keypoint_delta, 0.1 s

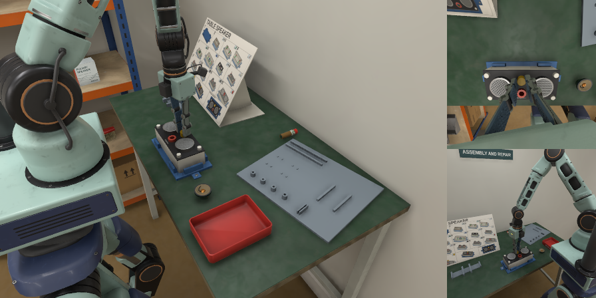R -144 539 801, 0 100 0, 69 0 -72, 20. Base. Camera 635, -2 62 79, 100 3 0

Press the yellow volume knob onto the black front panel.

R500512500514499485486499515 B500500500
